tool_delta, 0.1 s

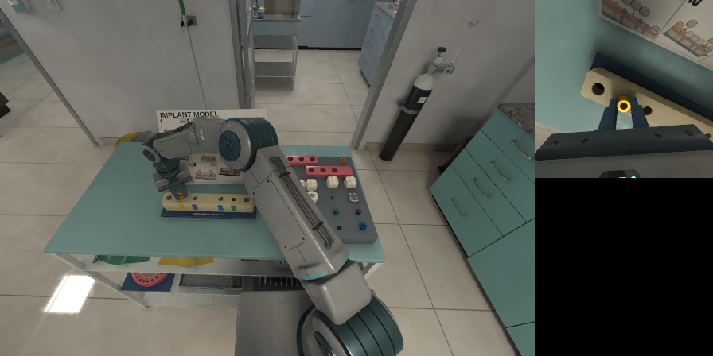R -316 658 501, 0 100 -1, 87 0 49, 21. Base. Camera 736, 0 75 66, 100 0 0

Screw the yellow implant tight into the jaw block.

R500501500500499558479 B500500500
